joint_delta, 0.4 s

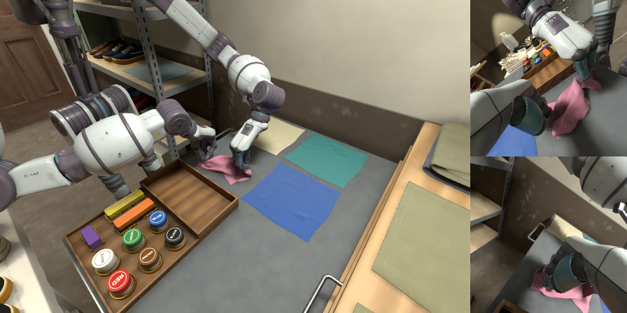R joints 23 26 -59 115 36 -65 -16, 352 108 49, -1 -3 -100, 21 98 -3, 0, tips 21 50 154, 30 63 155, 6 60 154. L joints 33 40 -46 98 75 -71 -68, 511 143 52, 5 5 -100, 20 98 6, 0, tips 19 -56 152, 31 -66 155, 6 -63 154. Torso joints 562. Base. Camera 804 -412 606, -39 66 -64, 87 50 -2

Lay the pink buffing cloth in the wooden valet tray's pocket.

R497505496489494503496500t502525490i499486494m501493496 L492481501463523511468500t505481492i498516493m500505498 B500500500
